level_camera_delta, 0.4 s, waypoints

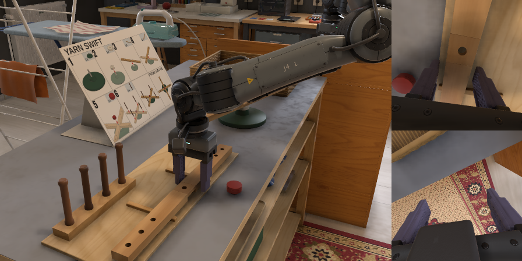R 493 358 1454, 0 100 0, 65 0 76, 94. L -6 473 753, 0 100 0, -89 0 46, 54. Base. Camera 503, 0 42 91, 100 0 0

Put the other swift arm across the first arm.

R500500500 L500500500500501500460 B500500500
